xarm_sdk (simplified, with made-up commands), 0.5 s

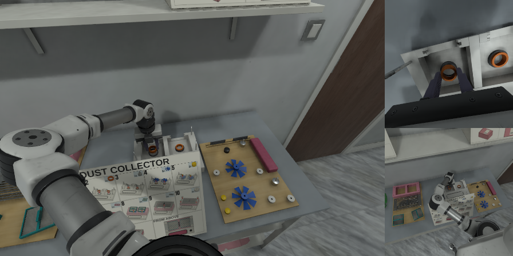R 793 57 48, 0 0 -100, 0 -100 0, 36. Base. Camera 250 -17 672, 70 -15 -70, -21 -98 0
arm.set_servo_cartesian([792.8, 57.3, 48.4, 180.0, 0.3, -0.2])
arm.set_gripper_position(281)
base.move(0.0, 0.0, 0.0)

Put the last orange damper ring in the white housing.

arm.set_servo_cartesian([791.9, 58.9, 43.9, 174.1, 0.3, -0.2])
arm.set_gripper_position(204)
